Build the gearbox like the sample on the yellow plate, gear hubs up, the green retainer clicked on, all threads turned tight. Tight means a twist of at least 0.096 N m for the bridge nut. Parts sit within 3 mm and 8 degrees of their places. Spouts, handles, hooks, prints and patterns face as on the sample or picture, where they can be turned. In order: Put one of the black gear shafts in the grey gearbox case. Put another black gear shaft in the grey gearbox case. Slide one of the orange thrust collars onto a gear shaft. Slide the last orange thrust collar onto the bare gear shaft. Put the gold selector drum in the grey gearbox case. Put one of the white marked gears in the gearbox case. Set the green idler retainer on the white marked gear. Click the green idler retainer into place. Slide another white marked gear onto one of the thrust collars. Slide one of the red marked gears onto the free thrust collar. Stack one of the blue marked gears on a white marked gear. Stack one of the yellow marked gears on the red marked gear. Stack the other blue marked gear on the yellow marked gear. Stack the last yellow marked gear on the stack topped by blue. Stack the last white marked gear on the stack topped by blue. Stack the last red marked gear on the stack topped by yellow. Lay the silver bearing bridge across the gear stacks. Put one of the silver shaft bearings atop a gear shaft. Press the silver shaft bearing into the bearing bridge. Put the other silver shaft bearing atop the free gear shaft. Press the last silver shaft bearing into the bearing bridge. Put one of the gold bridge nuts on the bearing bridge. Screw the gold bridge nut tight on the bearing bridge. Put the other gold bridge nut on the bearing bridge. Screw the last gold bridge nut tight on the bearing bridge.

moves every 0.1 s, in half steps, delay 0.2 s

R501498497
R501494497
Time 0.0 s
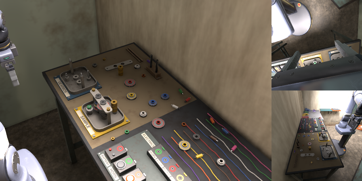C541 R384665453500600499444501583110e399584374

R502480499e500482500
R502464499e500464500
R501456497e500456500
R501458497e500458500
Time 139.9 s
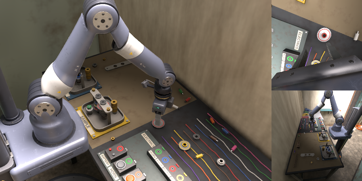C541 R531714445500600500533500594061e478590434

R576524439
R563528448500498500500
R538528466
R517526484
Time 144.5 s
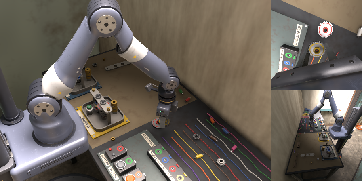C541 R530714446500600499533500594047e479591433

R415478566
R416476563
R416476563
R416478563
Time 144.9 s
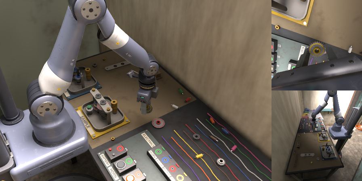C541 R509709461500600499534500594047e463583441

R416478563501502502500
R414478564
R415478566
R415478566503502501500
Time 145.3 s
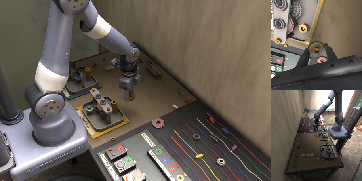C541 R493705473500600499535501594047e454579443

R416480563
R415484566
R415486566
R413488567501502502500
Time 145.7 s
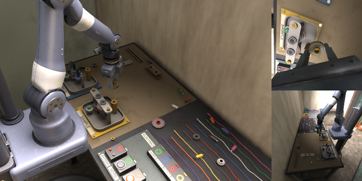C541 R472701489501600500536500593047e441576446

R413492567
R413494567
R416494568
R415494566499502503500
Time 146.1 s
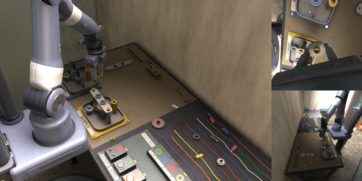C541 R453699503501600500536500593047e435577451

R417496565
R422502562
R433510552
R456516533
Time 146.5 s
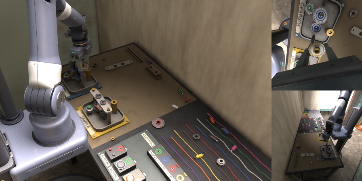C541 R435699517500600499537501593047e429580459

R479520516
R496512505
hold
hold
